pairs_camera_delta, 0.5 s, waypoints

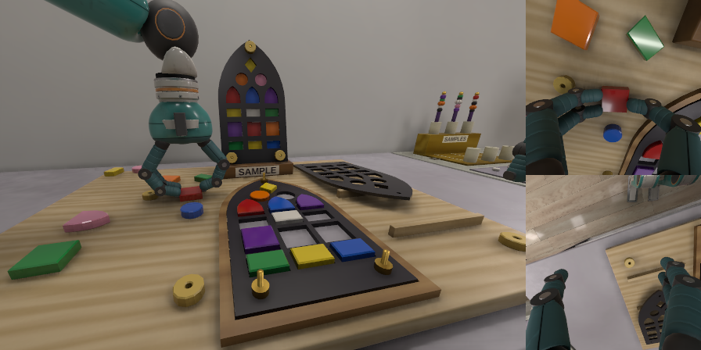R 314 -3 172, 0 95 31, -100 -2 5, 126, tips 0 -75 146, 12 74 147, -12 74 147. L -125 31 344, 0 95 31, 94 -10 32, 29, tips 0 25 129, 12 -21 130, -12 -21 130. Base. Camera 981, 0 -95 -31

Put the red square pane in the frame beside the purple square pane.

R: position x=-1 y=+0 z=+0 | L: position x=+0 y=-13 z=-6 rotation rx=+0.0 ry=-0.4 rz=-0.1 grip=-15 thumb thumb_x=+0 thumb_y=-6 thumb_z=-2 index index_x=+0 index_y=+5 index_z=-1 middle middle_x=+0 middle_y=+5 middle_z=-1 | base forward=+0 left=+0 turn_left=+0.0
